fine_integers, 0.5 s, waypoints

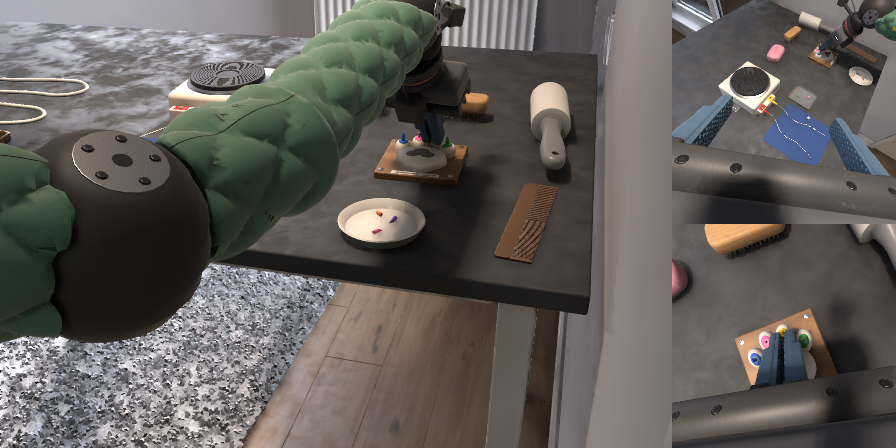R 1029 197 38, 39 33 -86, 65 -76 0, 4. L 605 438 270, 81 -16 -56, -25 -97 -8, 110. Camera 568 -604 444, 32 80 -51, 92 -39 -4
102915,19664,3752,-26898,-9869,-7463,390,60492,43778,27020,27035,-3968,14516,11000

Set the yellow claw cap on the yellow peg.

102923,19599,3752,-28223,-10363,-4361,150,60518,43769,27005,27027,-3961,14499,11000
